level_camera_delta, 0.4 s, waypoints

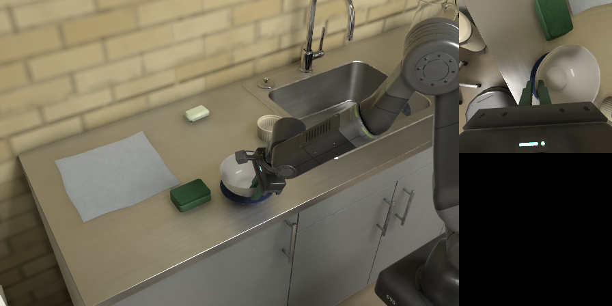R 60 865 891, -30 93 20, -22 -27 94, 12. Camera 1833, 0 64 77, 100 1 0

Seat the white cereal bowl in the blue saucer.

R500501500500501499521
